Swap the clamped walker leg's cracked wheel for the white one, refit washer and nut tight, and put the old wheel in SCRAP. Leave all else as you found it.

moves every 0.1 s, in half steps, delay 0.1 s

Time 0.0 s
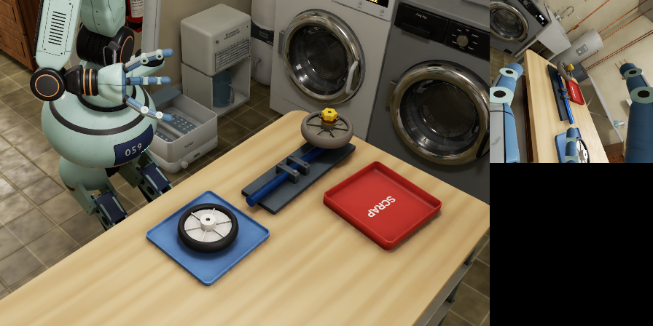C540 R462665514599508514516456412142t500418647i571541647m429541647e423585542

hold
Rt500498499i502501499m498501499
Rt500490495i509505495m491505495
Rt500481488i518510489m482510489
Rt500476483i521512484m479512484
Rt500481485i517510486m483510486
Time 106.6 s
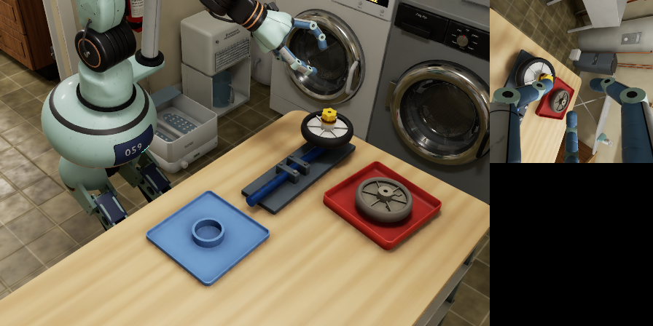C540 R542650518580560501550436442061t500462647i533519647m467519646e426581564

hold
hold
hold
hold
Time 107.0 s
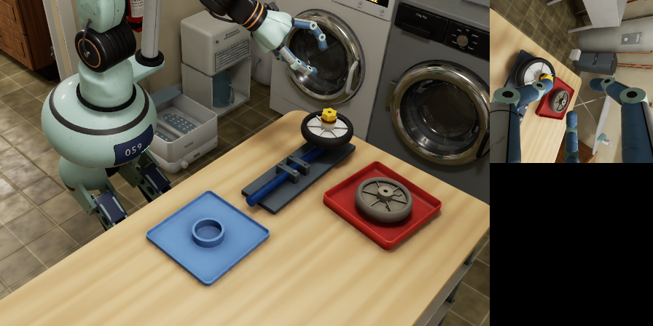C540 R542650518580561501550436442061t500462647i533519647m467519646e426581564

done
